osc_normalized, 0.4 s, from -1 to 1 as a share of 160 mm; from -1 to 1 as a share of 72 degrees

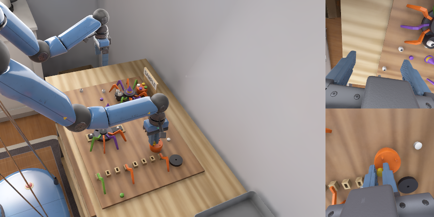R 615 -226 68, 0 1 -100, 100 -1 0, 15. L 565 302 166, 0 0 -100, 0 -100 0, 94. Camera 117 -1018 1119, 40 62 -67, 88 -45 12

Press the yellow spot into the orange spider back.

[0.001, 0.001, -0.024, 0.000, 0.000, 0.000, 0.99, 0.000, 0.000, 0.000, 0.000, 0.000, 0.000, -1.00]
